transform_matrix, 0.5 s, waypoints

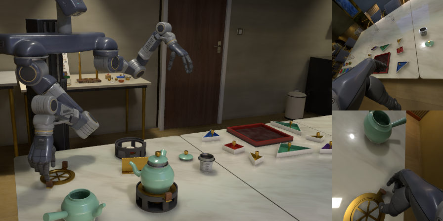R 335 -340 64, -21 30 -93, 52 -77 -37, 32, tips 15 14 124, 15 79 125, 6 44 74, -10 40 66, -22 39 60. L 334 489 334, 0 0 -100, -100 0 0, 96, tips 15 12 123, 21 -106 124, 4 -106 125, -13 -107 122, -28 -104 102. Base. Camera 1258 -1009 606, -53 80 -27, 83 56 3
right matrix: 0.826 0.523 -0.209 0.335 0.564 -0.768 0.304 -0.340 -0.002 -0.369 -0.930 0.064; gripper: 0.032; thumb: 0.015 0.014 0.124; index: 0.015 0.079 0.125; middle: 0.006 0.044 0.074; ring: -0.010 0.040 0.066; little: -0.022 0.039 0.060
left matrix: 0.000 -1.000 -0.002 0.334 -1.000 0.000 -0.002 0.489 0.002 0.002 -1.000 0.334; gripper: 0.096; thumb: 0.015 0.012 0.123; index: 0.021 -0.106 0.124; middle: 0.004 -0.106 0.125; ring: -0.013 -0.107 0.122; little: -0.028 -0.104 0.102
base: 0.000 0.000 0.000

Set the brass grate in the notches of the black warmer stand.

right matrix: 0.855 0.478 -0.200 0.330 0.518 -0.792 0.322 -0.347 -0.004 -0.379 -0.925 0.054; index: 0.015 0.078 0.125; middle: 0.006 0.043 0.072; little: -0.021 0.039 0.059
left matrix: 0.000 -1.000 -0.001 0.334 -1.000 0.000 -0.002 0.490 0.002 0.001 -1.000 0.334
